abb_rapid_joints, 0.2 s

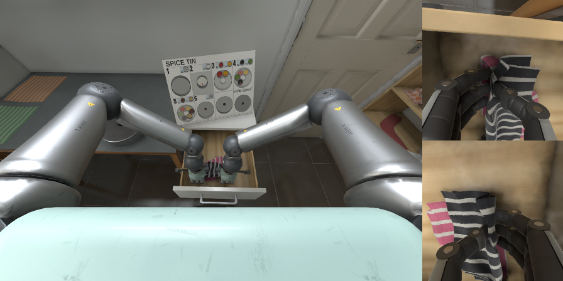R joints 79 18 -123 113 -59 -30 3, 357 -80 645, 10 0 -99, -99 2 -10, 0, tips 0 -9 144, 23 12 147, 0 9 146, -23 12 147. L joints 81 14 -126 111 -57 -25 3, 358 64 645, 8 0 -100, 100 -3 8, 1, tips 0 9 144, 23 -11 147, 0 -9 146, -23 -11 146. Torso joints 661. Base. Head 0 58. Camera 124 0 1373, 53 0 -85, 0 -100 0
T_ROB_R: MoveAbsJ [78.9,18.0,-123.5,113.3,-59.4,-29.7,3.4], vmax, fine, tool0;
T_ROB_R: g_MoveTo 0.1;
T_ROB_R: Set_thumb [0.0,-8.6,144.2];
T_ROB_R: Set_index [23.0,11.5,146.9];
T_ROB_R: Set_middle [0.0,9.3,146.2];
T_ROB_R: Set_ring [-23.0,11.6,146.9];
T_ROB_L: MoveAbsJ [81.4,13.7,-125.7,111.3,-57.3,-25.3,2.7], vmax, fine, tool0;
T_ROB_L: g_MoveTo 0.6;
T_ROB_L: Set_thumb [0.0,9.3,144.2];
T_ROB_L: Set_index [23.0,-11.4,146.8];
T_ROB_L: Set_middle [0.0,-9.0,145.7];
T_ROB_L: Set_ring [-23.0,-11.1,146.4];
Set_torso [660.9];
Set_base [0.0,0.0,0.0];
Set_head [0.0,58.0];

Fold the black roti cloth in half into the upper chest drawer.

T_ROB_R: MoveAbsJ [78.5,18.0,-123.5,112.4,-59.0,-29.1,2.5], vmax, fine, tool0;
T_ROB_R: g_MoveTo 0.0;
T_ROB_R: Set_thumb [0.0,-6.0,142.8];
T_ROB_R: Set_index [23.0,11.4,146.9];
T_ROB_R: Set_middle [0.0,2.5,143.7];
T_ROB_R: Set_ring [-23.0,11.2,146.8];
T_ROB_L: g_MoveTo 0.0;
T_ROB_L: Set_thumb [0.0,6.8,143.1];
T_ROB_L: Set_index [23.0,-11.7,146.9];
T_ROB_L: Set_middle [0.0,-2.2,142.6];
T_ROB_L: Set_ring [-23.0,-10.6,146.4];
Set_base [0.0,0.1,0.0];
Set_head [0.1,58.0];
